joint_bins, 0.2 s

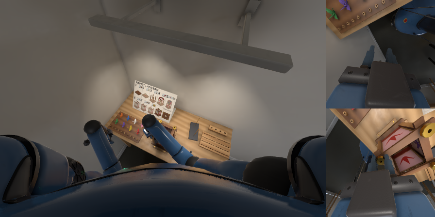R joints -47 8 101 0 -110 10, 355 76 210, 0 0 -100, 59 -80 0, 23. L joints 32 -10 123 0 -112 -92, 318 362 217, 0 0 -100, -87 -50 -1, 36. Torso joints 838. Base. Camera 99 0 964, 54 0 -84, 0 -100 0

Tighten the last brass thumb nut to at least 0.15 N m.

128 128 128 128 128 206 1 128 128 128 128 128 128 97 128 128 128 128
